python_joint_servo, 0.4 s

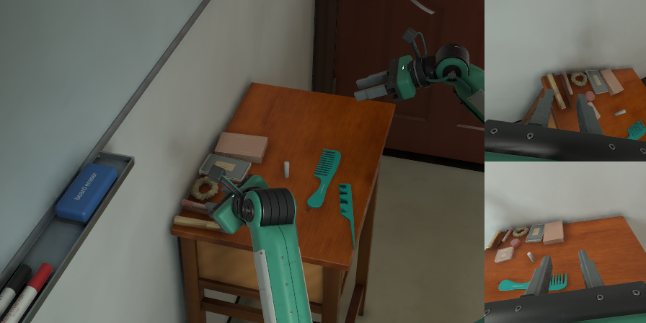R joints -17 37 44 135 -121 67 -2, 465 -486 170, 90 9 -42, 9 -100 -1, 40. L joints 47 14 -44 108 -148 71 39, 657 -46 163, 64 -56 -53, -47 -83 30, 34. Torso joints 537. Camera 243 1050 1191, 25 -74 -62, -95 -30 -2
right.servo_j([-0.295, 0.640, 0.760, 2.360, -2.108, 1.167, -0.030])
right.gripper.move(0.040)
left.servo_j([0.824, 0.250, -0.768, 1.879, -2.584, 1.236, 0.682])
left.gripper.move(0.034)
torso.move(0.537)

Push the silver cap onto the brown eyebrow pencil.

right.servo_j([-0.068, 0.766, 0.320, 2.325, -2.346, 1.298, 0.208])
left.servo_j([0.955, 0.094, -1.016, 1.673, -2.812, 1.421, 0.952])
torso.move(0.536)
